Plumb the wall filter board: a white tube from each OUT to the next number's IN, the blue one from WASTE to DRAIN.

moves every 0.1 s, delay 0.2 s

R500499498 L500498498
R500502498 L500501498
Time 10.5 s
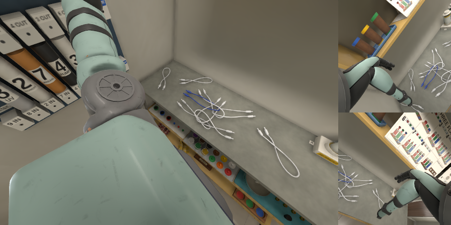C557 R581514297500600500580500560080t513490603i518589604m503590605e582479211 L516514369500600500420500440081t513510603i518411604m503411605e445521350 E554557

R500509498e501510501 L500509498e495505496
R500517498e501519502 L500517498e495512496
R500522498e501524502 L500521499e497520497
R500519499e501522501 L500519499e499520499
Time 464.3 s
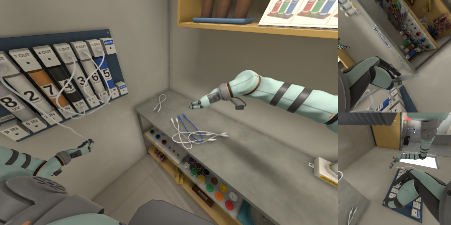C541 R531576349460566563415500447027t513512604i513567605m505537562e607543275 L392631337480524595402492481001t512469604i520453606m503457604e378544279 E520540

L537484496518501492500
L534484505520499494500
L532485513521497497500
L528485520522495501500e507531511
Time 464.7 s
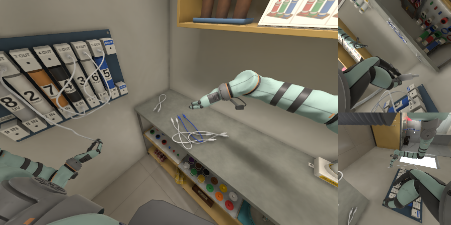C541 R530576349460566563415500447027t513512604i513567605m505537562e607543275 L409624334484504599402511484001t512468604i520453606m503457604e377552280 E520540

L523486525523493503500e510531514
L516487527521492506500
L508489527519492509500
L499491526517492513500
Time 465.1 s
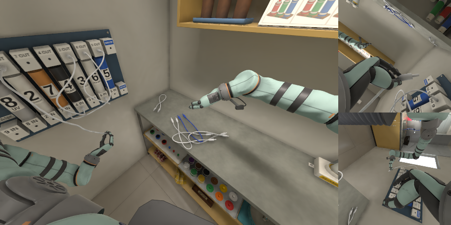C541 R530576349460566563415500447027t513512604i513567605m505537562e607542275 L421617343477471593403517482001t512468604i520453606m503457604e380565284 E520540

L491492526515492516500
L483494525513491519500
L476495524511491522500
L473495524510491523500
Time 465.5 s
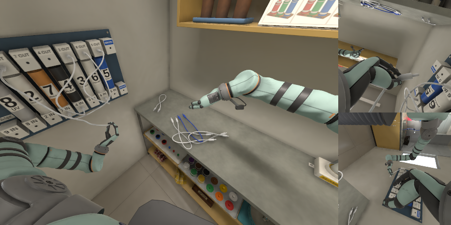C541 R530576349460566563415500447027t513512604i513567605m505537562e607542275 L421613355475443578404505473001t512468604i520453606m503457604e384572288 E520540

L472495524510491523500
L473493523510492521500e507501510
L474489522509494518500
L477485520508496513500
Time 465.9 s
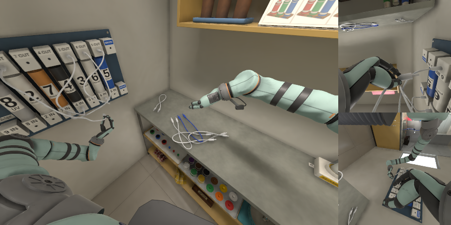C541 R530576349460566563415500447027t513512604i513567605m505537562e607542275 L410610366489424564411478459000t512468604i520453606m503457604e386573291 E520540

L479483518506498508500
L483488515500499501500
L487494511494499494500
L492497506494500494500
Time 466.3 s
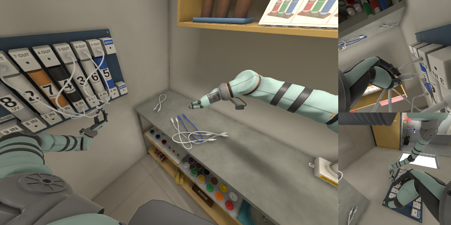C541 R530576349460566563415500447027t513512604i513567605m505537562e607542275 L400605375503415553420466451000t512468604i520453606m503457604e389574295 E520540

L496497503496500496500
hold
L500498499499500499500
L500498499
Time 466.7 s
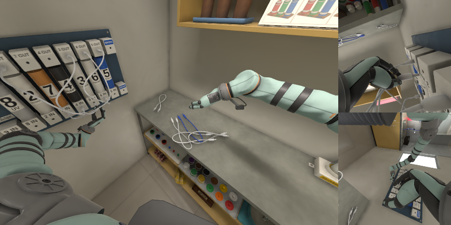C541 R530576349460566563415500447027t513512604i513567605m505537562e607542275 L395604379497419559418468453000t512468604i520453606m503457604e389573295 E520540

hold
hold
L501499502
L500499505
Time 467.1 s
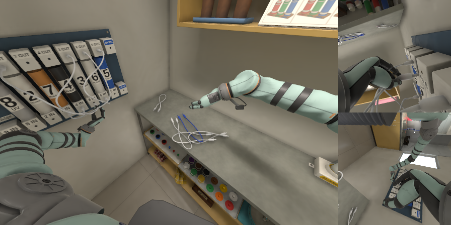C541 R530576349460566563415500447027t513512604i513567605m505537562e607542275 L395604379496420560417469453000t512468604i520453606m503457604e389573295 E520540

L498498504
L498498502
L497498501500501500500
L496498500499503499500
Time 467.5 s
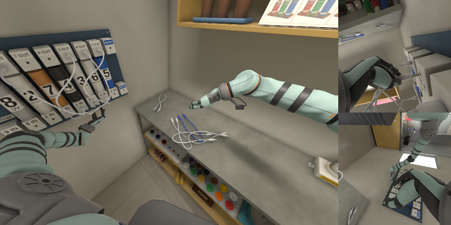C541 R530576349460566563415500447027t513512604i513567605m505537562e607542275 L394604381497420560417469453000t512468604i520453606m503457604e390574296 E520540

L496497500499504499500
L497497500499504499500
L498497499
hold
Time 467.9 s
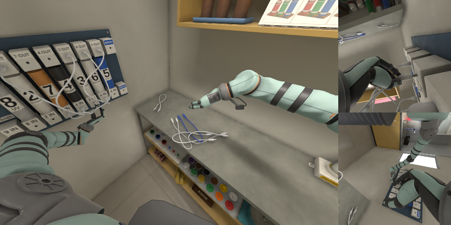C541 R530576349460566563415500447027t513512604i513567605m505537562e607542275 L392604382498421561415469457000t511468604i520453606m503457604e391576297 E520540

hold
L496499503t504477490i496518492m501505497
L493499506500501500500t507464478i495527485m501511494
L493499507t511456465i495535476m501515490
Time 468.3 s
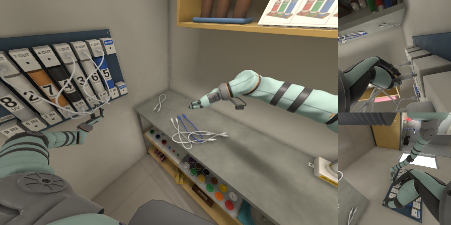C541 R530576349460566563415500447027t513512604i513567605m505537562e607542275 L392604382499421561414469459000t511468604i520453606m503457604e391576297 E520540

L494500506i496536475
L493499505
L491501506t513460467
L490502507
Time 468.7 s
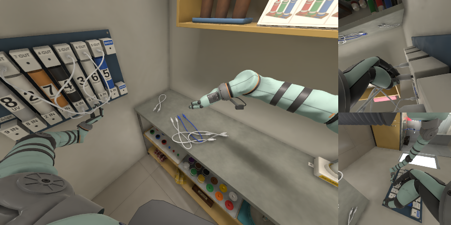C541 R530576349460566564415500447027t513512604i513567605m505537562e606542276 L390604385500421561414469460000t508463602i518453606m504458603e393580299 E520540

L489502507t513462468
hold
hold
L489502506
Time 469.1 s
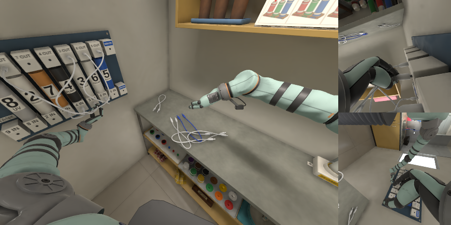C541 R530576350460566564415500447027t513512604i513567605m505537562e605543277 L388604386501421561413469461000t507460601i518453606m504456605e394583301 E520540

L489501505
hold
Lt514464471i497537475m501518489
hold
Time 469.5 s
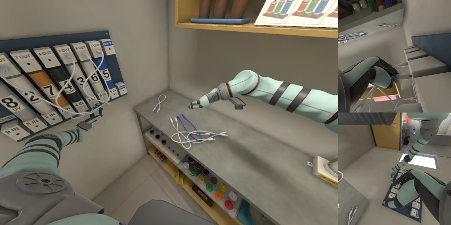C541 R529576350460566564415500447027t513512604i513567605m505537562e604543277 L388603386501421561413469461000t506459600i517453606m504455605e394583301 E520540

hold
L489502505t514465471
L488501505
L488500505
L487500504
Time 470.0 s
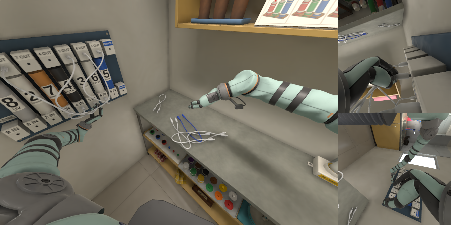C541 R529576350460566564415500447027t513512604i513567605m505537562e604543277 L387603386501421561413469461000t506458600i517452606m503455605e394583301 E520540

L487499504
L487499504
hold
L487499503
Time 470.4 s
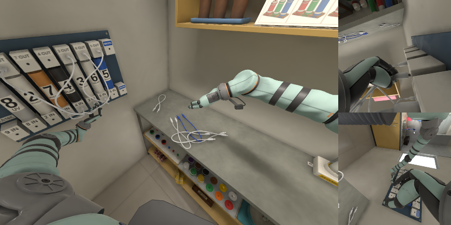C541 R529576350460566564415500447027t513512604i513567605m505537562e604542277 L387603386501421562413469462000t506457599i518451607m503455605e393583300 E520540

hold
L488499504
hold
hold
L487498504
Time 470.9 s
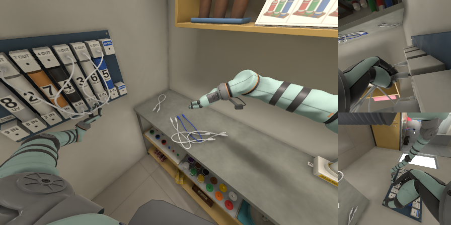C541 R529576350460566564415500447027t513512604i513567605m505537562e604542277 L387603386501421562413469462000t506457599i518451607m503454606e393582300 E520540

L486498504
L486498504
L486497504
hold
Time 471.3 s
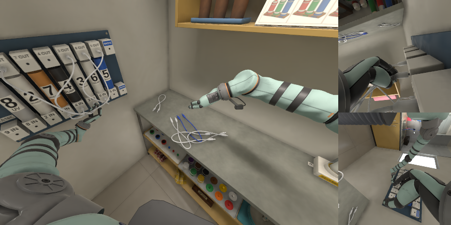C541 R529576349460566564415500447027t513512604i513567605m505537562e604542277 L386603386501421562413469462000t506457599i518451607m503454606e393582300 E520540

L487498503
Li497540474
L489498501
hold
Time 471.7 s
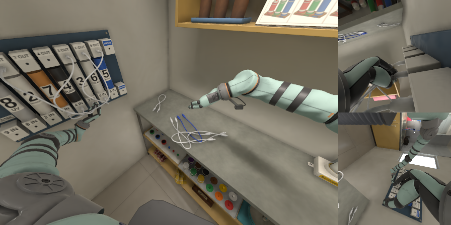C541 R529576349460566564415500447027t513512604i513567605m505537562e605542276 L386602386501421561413469461000t506457599i518451607m503454606e393582299 E520540

Lm502520488
hold
hold
L494498501
L499498500
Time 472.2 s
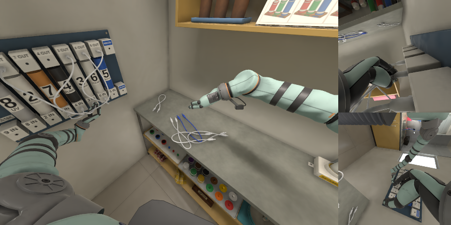C541 R530576349460566564415500447027t513512604i513567605m505537562e605542276 L386602385501421562413469461000t507456599i518450607m503454606e392581299 E520540

L500499498
L500498497t513467473i496536477
L499498497t510477485i498527485m501511493
Lt506504501i499503497m500495498
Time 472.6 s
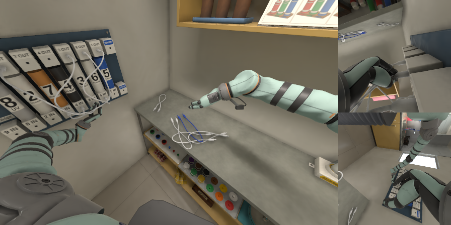C541 R530576349460566563415500447027t513512604i513567605m505537562e607542275 L389602385500421562413470461000t508457600i518453606m504454606e392578298 E520540

Lt504526505i500485500m499486500
Lt504530505i500483499m499485500
L500499498t503527503i500483499m499487501
Lt501511500i500493499
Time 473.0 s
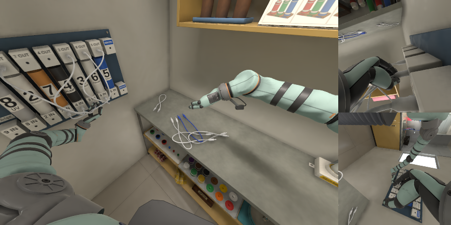C541 R530576349460566563415500447027t513512604i513567605m505537562e607542275 L388601384500421561414469460011t512469603i518446606m504446605e392578298 E520540

Lt500502500i500499500
hold
hold
L500500496
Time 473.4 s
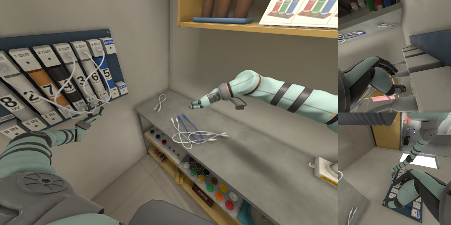C541 R531576349460566563415500447027t513512604i513567605m505537562e607542275 L389602384500421561414469460037t513486605i518435605m503436606e392577297 E520540

L500510489500496505500
L501520481500491510500
L508522474500491511500
L517520469500493509500e491491492
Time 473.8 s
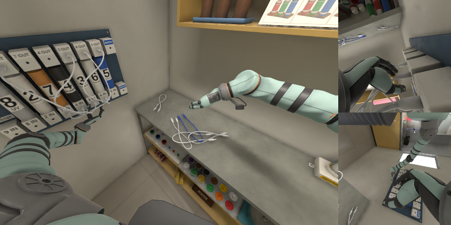C541 R530576349460566563415500447027t513512604i513567605m505537562e607542275 L389606381501421562418465456036t513485605i518436605m503436606e391578296 E520540

L526516465500494507500e491489492
L533514462500495506500e492491492
L538511462501496505500e495494494
L540508463501496504500e497497496
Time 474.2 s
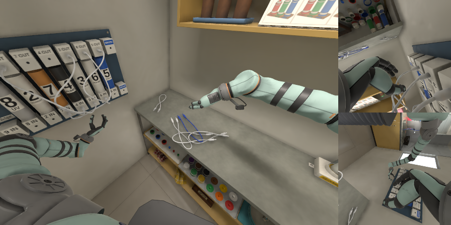C541 R531576349460566563415500447027t513512604i513567605m505537562e607543275 L397615368504422563428454447036t513485605i518436605m503436606e387574292 E520540

L541507463500497504500
L538506465500497504500
L523503478501499503500
hold
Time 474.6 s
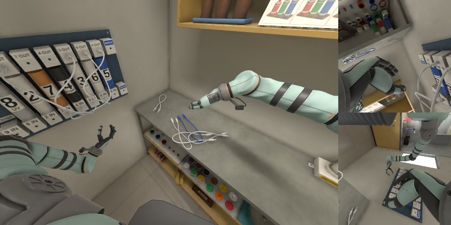C541 R530577349460566563415500447027t513512604i513567605m505537562e607543275 L414620352504423563435450443036t513485605i518436605m503436606e385572290 E520540

L502498499
hold
L501498499 B500500501
B502501507
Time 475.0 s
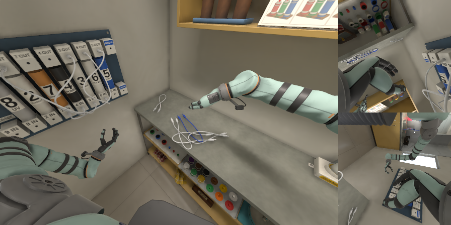C541 R530577349460566563415500447027t513512604i513567605m505537562e607543275 L418621349506422563436449442036t513485605i518436605m503436606e385573289 E520540

B507503520
B511504534
B515506546
B518508556
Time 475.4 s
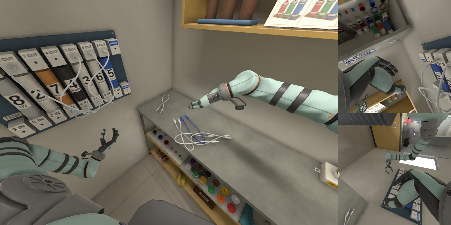C541 R530576350460566564415500447027t513512604i513567605m505537562e607543275 L418620349506422562436449442036t513485605i518436605m503436606e385573292 E520540

B521510564
B522511570
B523511572
B522510571
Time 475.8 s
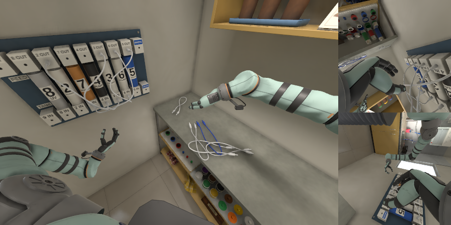C541 R530577349460566563415500447027t513512604i513567605m505537562e608543271 L418620349506422563436449442036t513485605i518436605m503436606e386573291 E520540

B521510567
B519509560
B516507552
B513505540
